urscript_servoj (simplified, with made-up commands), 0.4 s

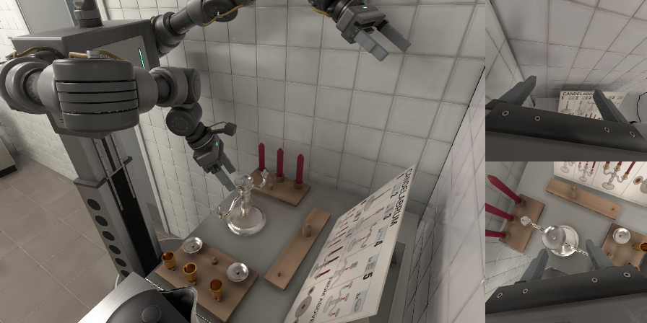R joints 99 25 -106 127 -71 -28 -11, 497 -131 1063, 43 15 -89, 34 -94 1, 72. L joints 116 -22 132 31 47 3 46, 845 5 1371, 75 -40 -53, -46 -89 2, 110. Torso joints 855. Camera 742 -690 1507, -29 79 -54, 95 31 -5
right: servoj([1.7218, 0.4443, -1.8525, 2.2202, -1.2366, -0.4890, -0.1849])
right: rq_move(88)
left: servoj([2.0232, -0.3847, 2.3107, 0.5368, 0.8242, 0.0477, 0.8081])
left: rq_move(0)
set_torso([0.855])

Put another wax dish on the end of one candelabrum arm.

right: servoj([1.6119, 0.6874, -1.9236, 2.3951, -1.1757, -0.6671, -0.3143])
right: rq_move(70)
left: servoj([2.0246, -0.3885, 2.3082, 0.5485, 0.8242, 0.0396, 0.8049])
set_torso([0.856])
